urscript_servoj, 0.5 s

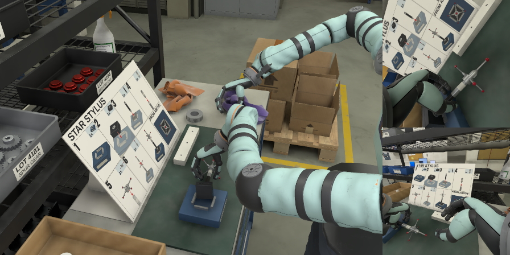R joints 28 86 -46 111 118 -20 27, 449 -283 1022, 0 71 -71, 100 0 0, 28, tips 12 19 104, 20 59 105, 6 60 105. L joints 72 0 -75 66 70 -112 118, 464 -92 921, -11 22 -97, -99 -10 9, 26, tips 13 -20 104, 18 -58 105, 3 -58 105. Torso joints 339. Base. Camera 284 649 1649, 24 -77 -59, -96 -28 -2
servoj([0.4826, 1.5077, -0.7978, 1.9286, 2.0530, -0.3574, 0.4637]) # right
rq_move(167) # right
set_thumb([0.012, 0.019, 0.104]) # right
set_index([0.020, 0.059, 0.105]) # right
set_middle([0.006, 0.060, 0.105]) # right
servoj([1.2537, -0.0056, -1.3097, 1.1517, 1.2224, -1.9622, 2.0646]) # left
rq_move(174) # left
set_thumb([0.013, -0.020, 0.104]) # left
set_index([0.018, -0.058, 0.105]) # left
set_middle([0.003, -0.058, 0.105]) # left
set_torso([0.339])
set_base([0.000, 0.000, 0.0000])

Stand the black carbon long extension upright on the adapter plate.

rq_move(166) # right
set_index([0.020, 0.060, 0.105]) # right
servoj([1.2470, -0.0069, -1.3152, 1.1472, 1.2121, -1.9512, 2.0617]) # left
rq_move(199) # left
set_thumb([0.013, -0.025, 0.104]) # left
set_index([0.018, -0.054, 0.105]) # left
set_middle([0.003, -0.054, 0.105]) # left
set_base([0.000, 0.000, -0.0002])
